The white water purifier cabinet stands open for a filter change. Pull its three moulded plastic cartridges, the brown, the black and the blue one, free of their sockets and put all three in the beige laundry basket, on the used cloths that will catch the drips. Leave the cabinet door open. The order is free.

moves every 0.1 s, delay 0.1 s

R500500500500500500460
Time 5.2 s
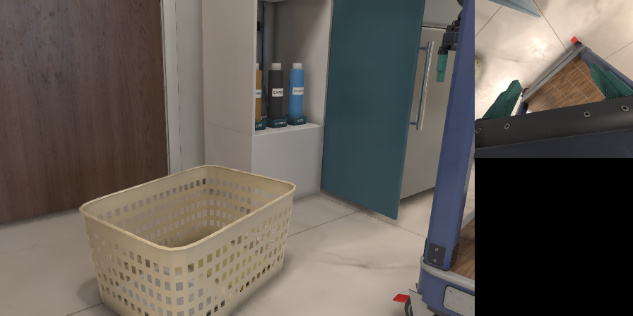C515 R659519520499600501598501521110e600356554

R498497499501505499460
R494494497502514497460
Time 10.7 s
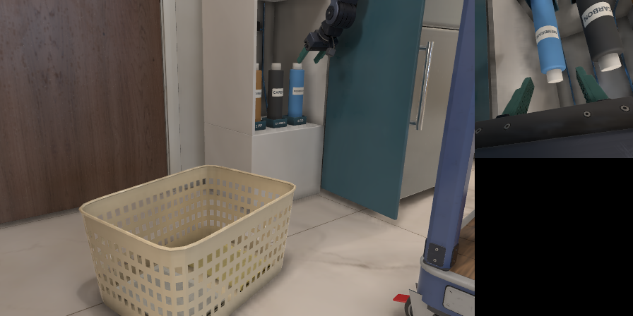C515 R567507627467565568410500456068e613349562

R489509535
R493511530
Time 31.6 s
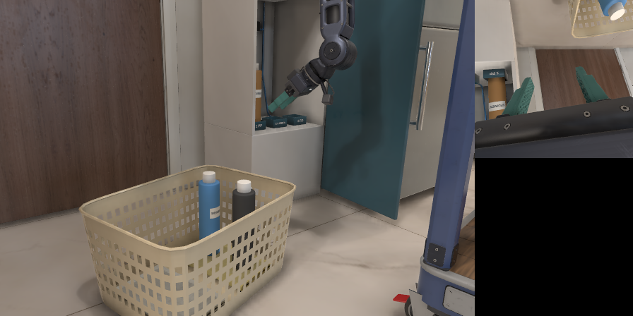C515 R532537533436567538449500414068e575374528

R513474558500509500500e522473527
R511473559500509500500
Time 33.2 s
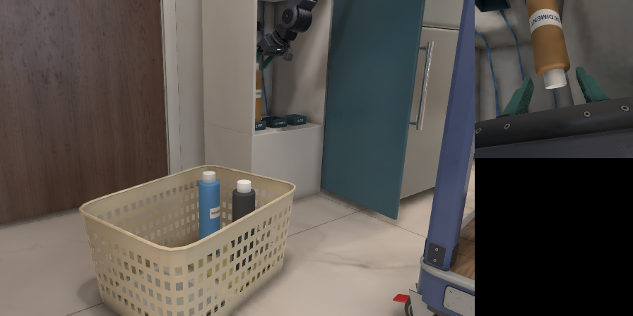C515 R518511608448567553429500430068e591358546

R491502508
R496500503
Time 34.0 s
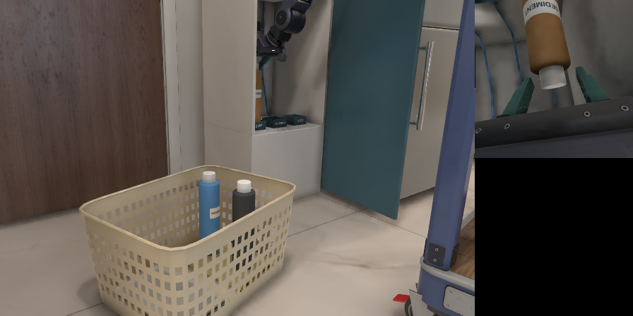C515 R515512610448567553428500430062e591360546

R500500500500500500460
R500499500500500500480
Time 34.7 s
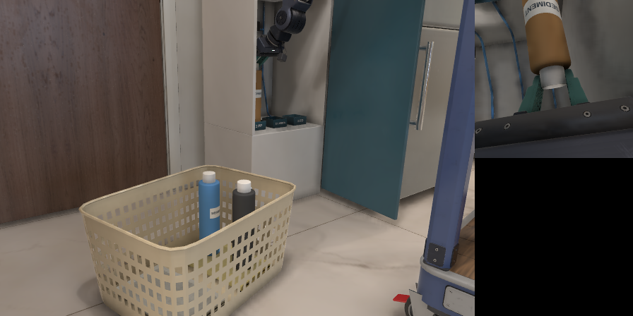C515 R515512610448567553429500430035e591360546

R500479500
R500472500
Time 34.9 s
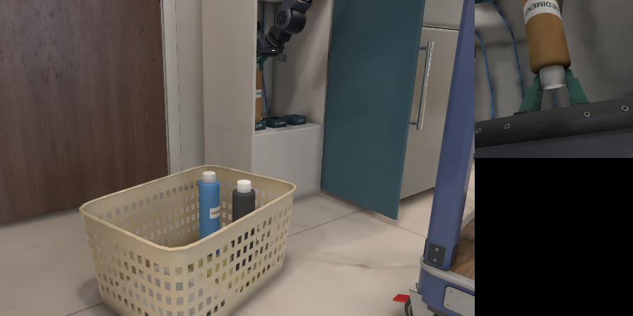C515 R515512610448567553429500430035e591359546

R500468500
R502464498
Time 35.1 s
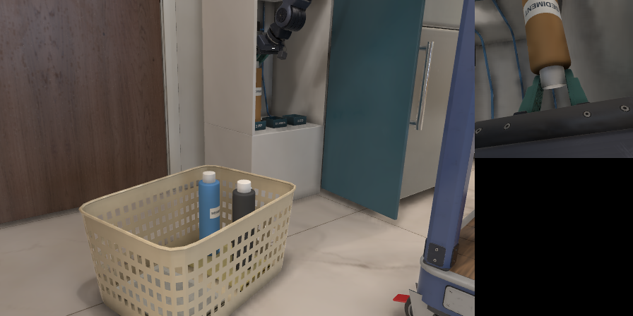C515 R515508610448567553429500430035e591356545

R502467497
R502475497
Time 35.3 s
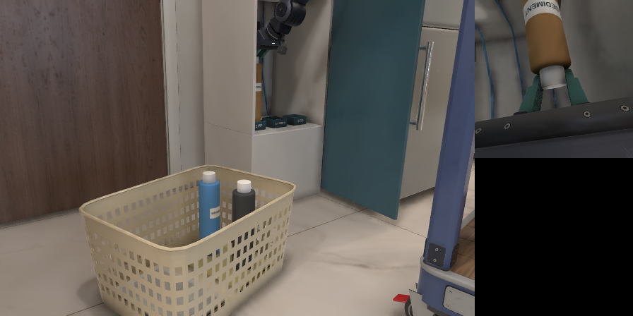C515 R515502610448567553429500430035e592349544

R502496497500500500500
hold
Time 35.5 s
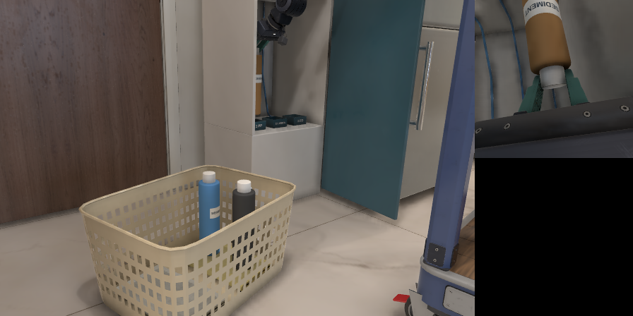C515 R516498610448567553429500430035e592348544

hold
hold
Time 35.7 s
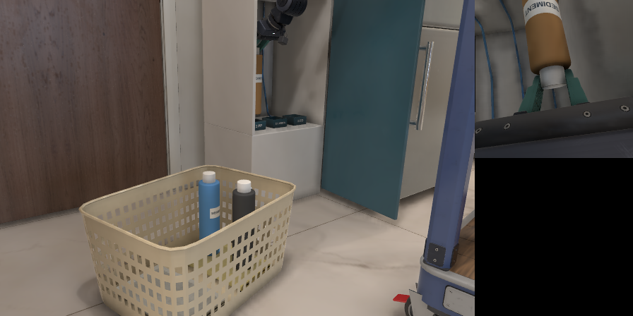C515 R516498610448567553429500430035e592348544

hold
R510499489
R519498476e503493501
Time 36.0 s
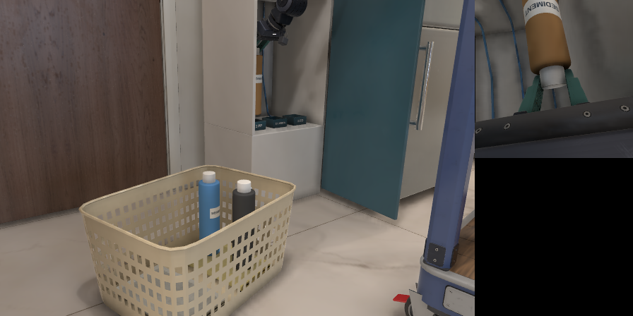C515 R516498609448567553429500430035e593347544

R530497461
R532502455
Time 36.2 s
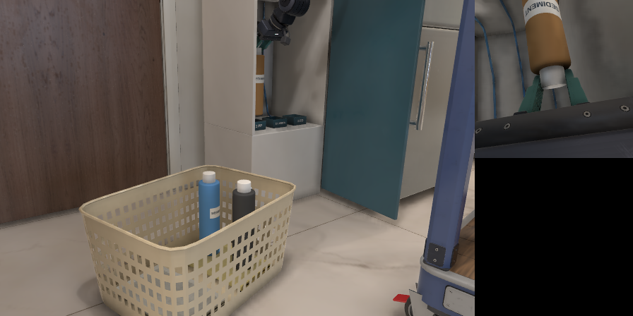C515 R520498605448566553429500430035e594344544

R531502447500499500500
R526501443500497500500
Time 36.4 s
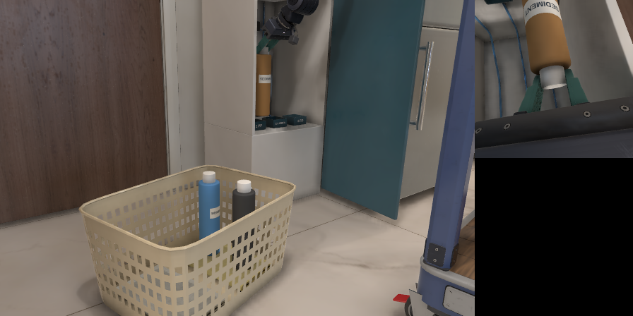C515 R527499594448566553429500430035e594341542

R518499438500496500500
R510499437500495500500
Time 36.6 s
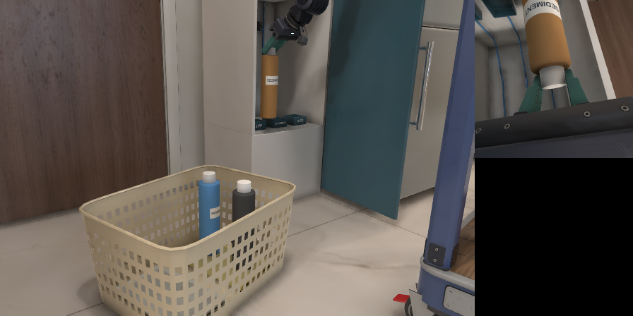C515 R531498585447566552430500428035e593338540

R499501435500494500500
R491503435500492500500
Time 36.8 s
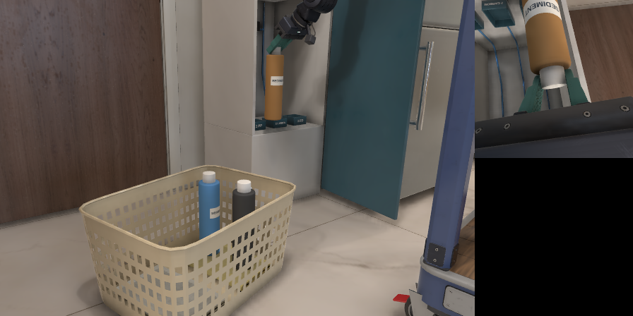C515 R532498573445566551432500426035e590337536

R484505436500491500500
R479505437500491500500
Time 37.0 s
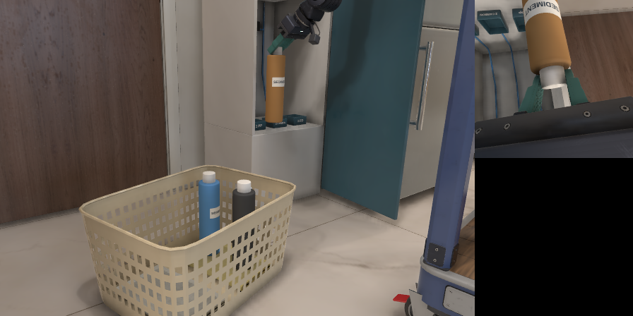C515 R530499561442566548436500423035e586337531

R475506438500491500500e480506475
R473506440499491500500
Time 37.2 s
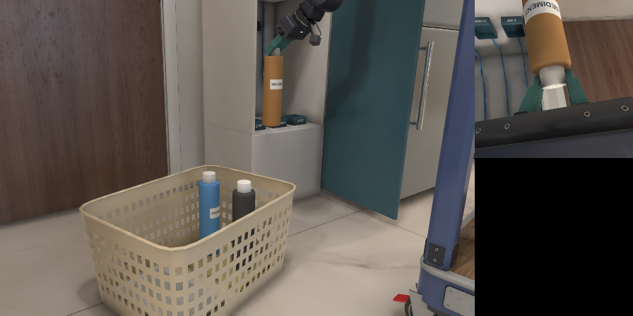C515 R526500550440566545441500419035e582338526

R472507441499490500500
R469507441500490500500
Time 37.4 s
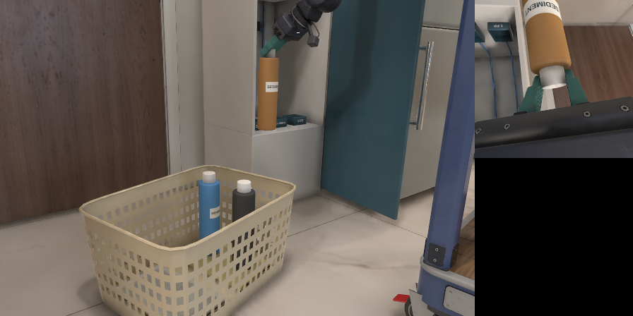C515 R521502539437567541446500416035e579340522

R468508442500490500500
R467509442500490500500
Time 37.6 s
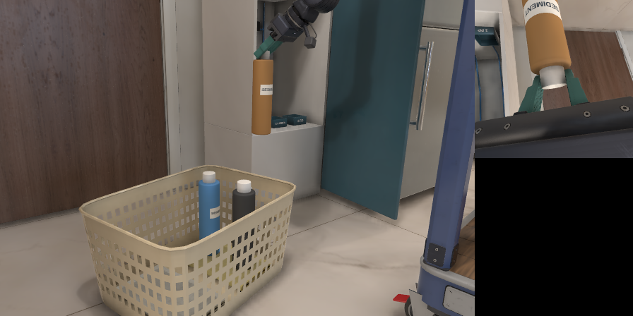C515 R515503528435567537451500413035e575342516

R467509443500490500500
R466511443500490500500
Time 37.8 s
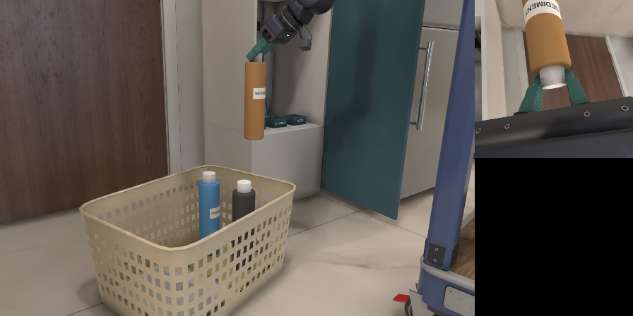C515 R508505515432567531458500409035e571344510

R465512445500490500500
R465515446500490500500
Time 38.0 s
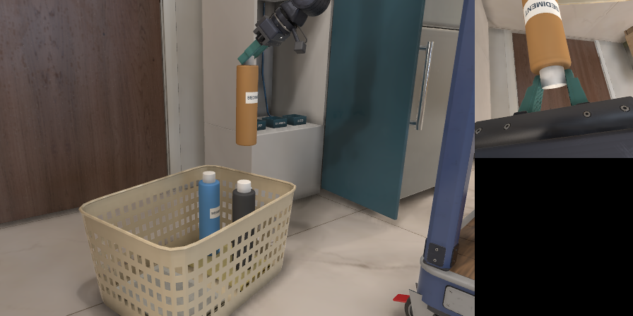C515 R501508505431567527464500407035e567347504

R465518447500490500500
R465522448500491500500e484528473
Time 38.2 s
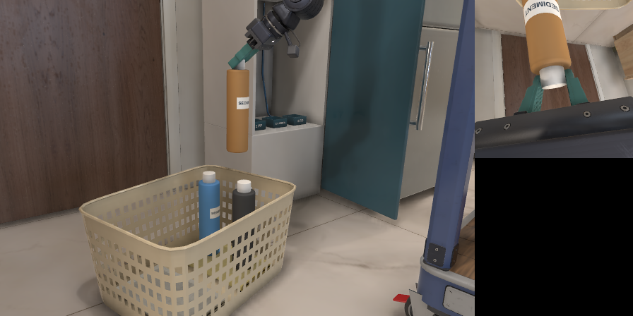C515 R496510497429567524468500405035e564351498

R467527451500492500500
R467531454500492500500
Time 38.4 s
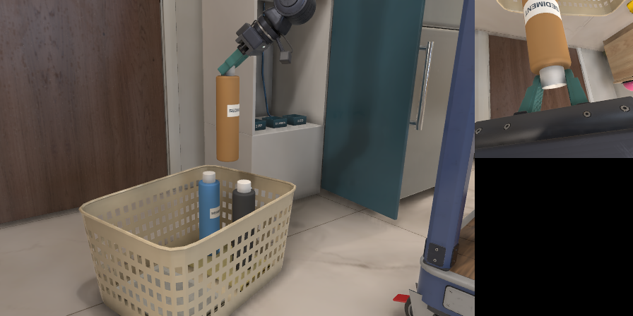C515 R490514488428567520474500403035e561357493

R469537457500493500500
R470541460500494500500
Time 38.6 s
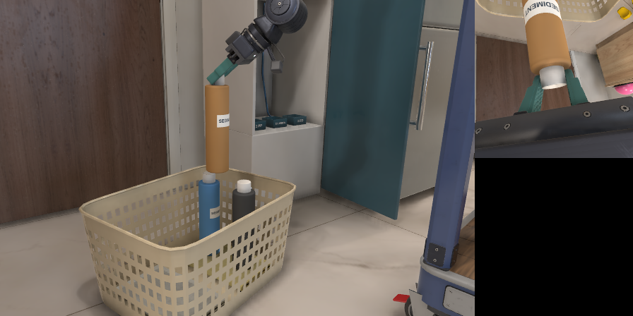C515 R484521479427567516479500402035e558364488

R473546463500495500500
R474548467
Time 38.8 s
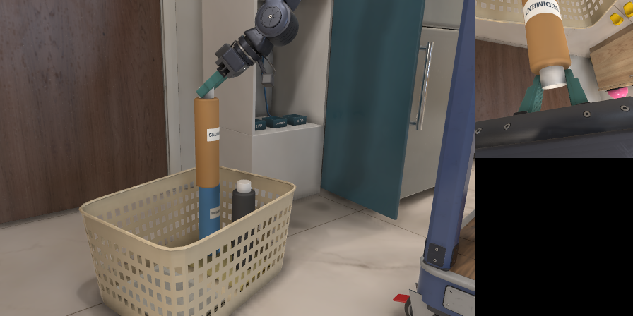C515 R477531470427567513483500401035e556373483

R476551471500498500500
R477553472
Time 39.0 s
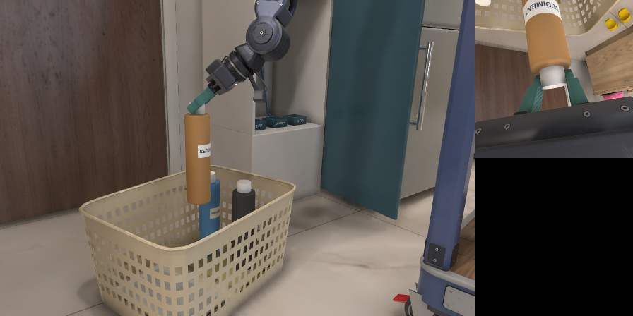C515 R472540465426567512484500401035e555384478

R478555476
R480556477
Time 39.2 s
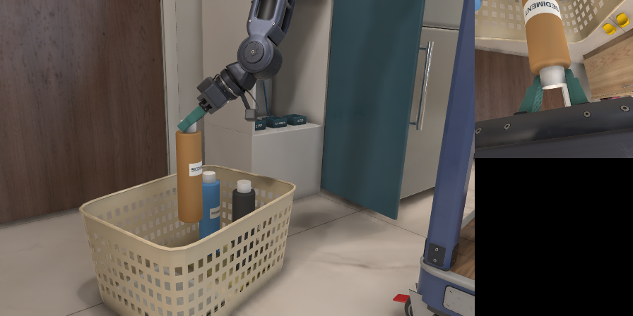C515 R469548461426567512485500401035e554395472

R482555480
R485554483
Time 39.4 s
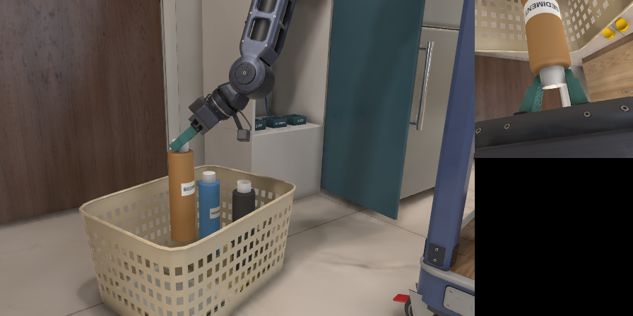C515 R465558457426567512485500401035e556407467

R488549486
R491544490
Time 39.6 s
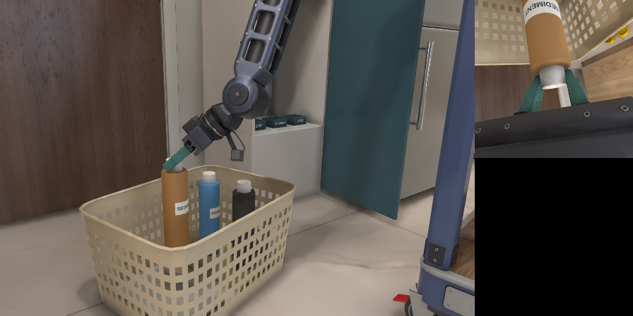C515 R462568454426567512485500401035e558419463

R494537493
R496531496
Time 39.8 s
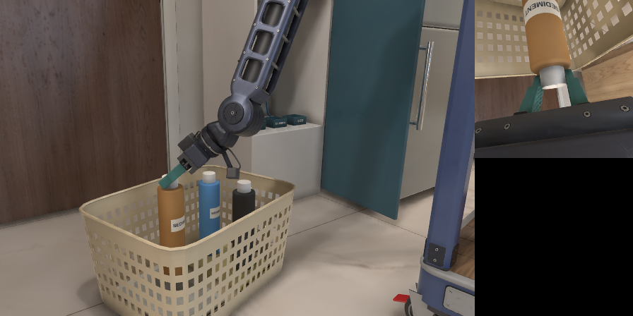C515 R461576452426567512485500401035e561428460

R498523498
R499516500
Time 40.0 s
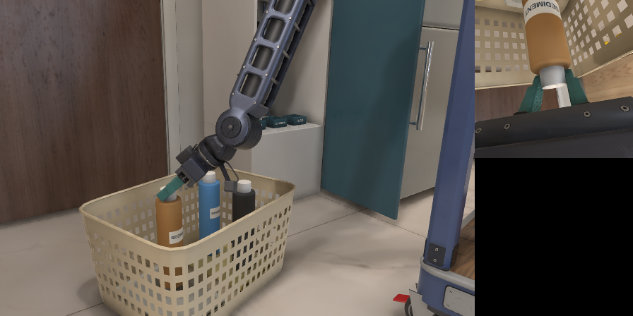C515 R460582451426567512485500401035e563434458

R500509501
hold
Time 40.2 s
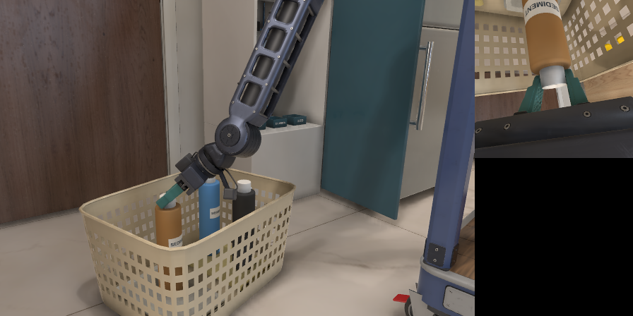C515 R460585451426567512485500401035e564437458

hold
hold
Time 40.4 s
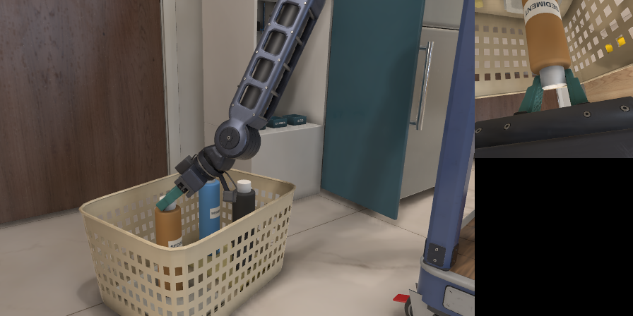C515 R460585451426567512485500401035e564437458

R500500500500500500533
hold
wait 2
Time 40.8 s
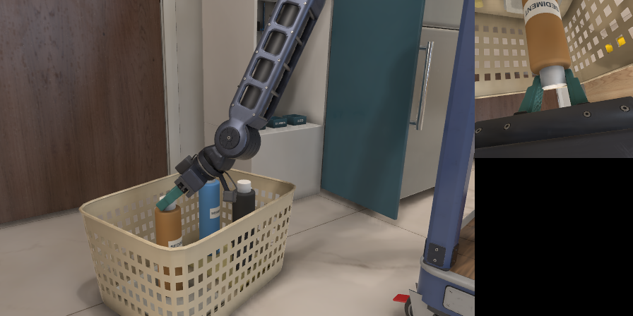C515 R460585451426567512485500401043e564437458

hold
hold
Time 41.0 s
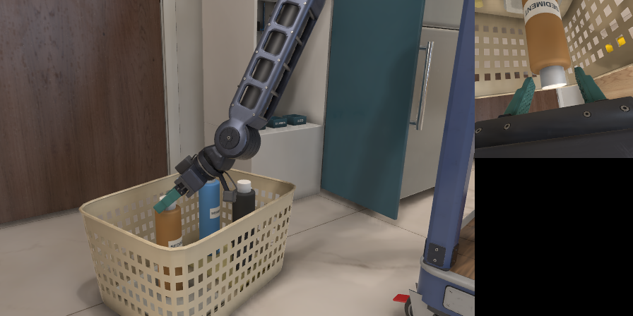C515 R460585451426567512485500401068e564437458

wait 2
R507487499e493481509
R514474498
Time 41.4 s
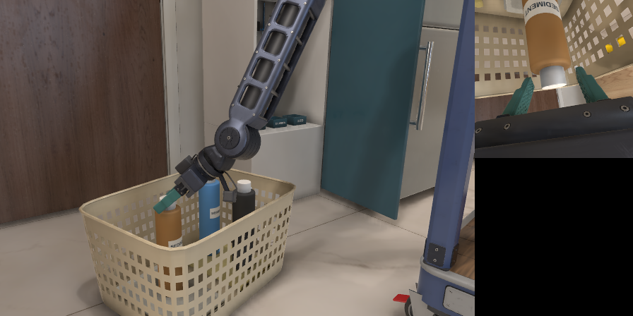C515 R460585451426567512485500401068e564436458

R519459497
R522455496
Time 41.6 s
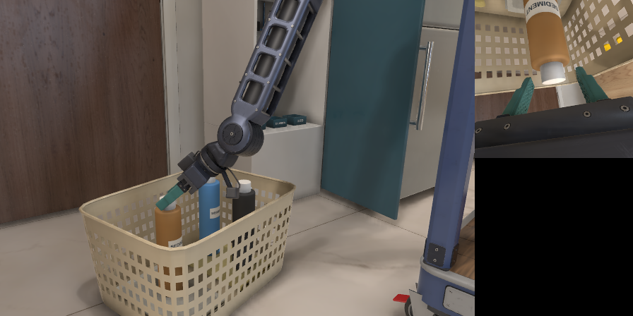C515 R463579450426567512485500401068e560426461

R521455497
R520458497
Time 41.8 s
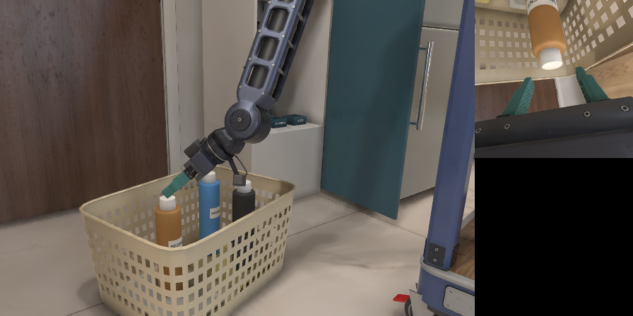C515 R467571450426567512485500401068e557415463

R517465498
R514470497
